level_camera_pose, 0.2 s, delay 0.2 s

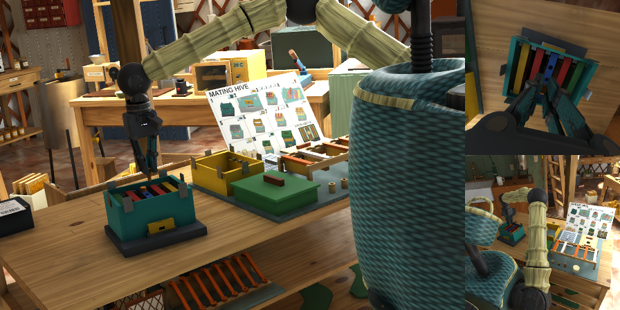R -275 462 1568, 1 100 0, -90 1 -44, 11. Base. Camera 654, -3 28 96, 99 10 0
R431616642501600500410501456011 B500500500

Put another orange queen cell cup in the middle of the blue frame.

R428621641500600500410500457008
